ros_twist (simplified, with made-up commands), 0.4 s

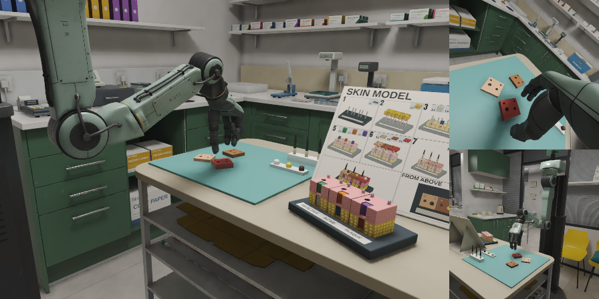R 518 -7 87, 2 0 -100, 97 24 2, 73, tips 20 10 149, 30 102 150, 8 102 150, -13 48 79. Base. Camera -218 -681 347, 71 65 -27, 67 -74 1

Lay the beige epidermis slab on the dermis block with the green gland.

twist: {linear: {x: 0.046, y: 0.199, z: -0.061}, angular: {x: -0.01, y: 0.02, z: 0.33}}
gripper: {position: 0.073}
thumb: {thumb_x: 0.000, thumb_y: 0.000, thumb_z: 0.000}
index: {index_x: 0.000, index_y: 0.000, index_z: 0.000}
middle: {middle_x: 0.000, middle_y: 0.000, middle_z: 0.000}
ring: {ring_x: 0.000, ring_y: 0.000, ring_z: 0.000}
cmd_vel: {linear: {x: 0.000, y: 0.000}, angular: {z: 0.000}}
